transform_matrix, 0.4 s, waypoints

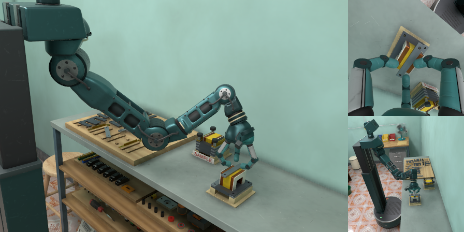R 495 -333 114, 0 0 -100, -13 99 0, 37, tips 0 -27 137, 23 13 136, -24 14 137. Base. Camera -315 -943 665, 61 71 -36, 77 -64 5
matrix: -0.991 -0.132 0.002 0.495 -0.132 0.991 -0.001 -0.333 -0.002 -0.001 -1.000 0.114; gripper: 0.037; thumb: 0.000 -0.027 0.137; index: 0.023 0.013 0.136; middle: -0.024 0.014 0.137
base: 0.000 0.000 0.000

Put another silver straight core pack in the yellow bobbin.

matrix: -0.991 -0.132 0.002 0.499 -0.132 0.991 -0.002 -0.364 -0.002 -0.002 -1.000 0.132; index: 0.023 0.014 0.136
